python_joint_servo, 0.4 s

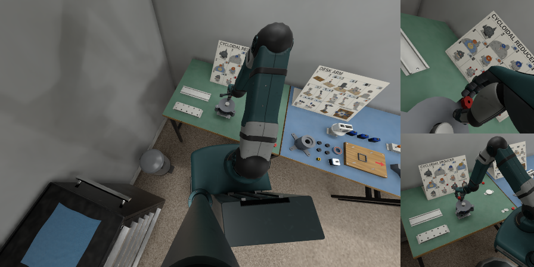R joints 10 50 116 -24 0, 575 -73 131, 1 0 -100, 99 -17 1, 33, tips 17 25 124, 21 69 125, 5 78 127. Torso joints 801. Base. Camera -4 171 926, 36 -2 -93, -7 -100 0
arm.servo_j([0.172, 0.872, 2.030, -0.416, -0.002])
arm.gripper.move(0.033)
arm.move_thumb(0.017, 0.025, 0.124)
arm.move_index(0.021, 0.069, 0.125)
arm.move_middle(0.005, 0.078, 0.127)
torso.move(0.801)
base.move(0.000, 0.000, 0.000)

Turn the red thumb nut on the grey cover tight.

arm.servo_j([0.217, 0.905, 1.930, -0.339, 0.002])
arm.gripper.move(0.029)
arm.move_thumb(0.016, 0.024, 0.125)
arm.move_middle(0.004, 0.067, 0.124)
base.move(0.000, 0.000, -0.001)
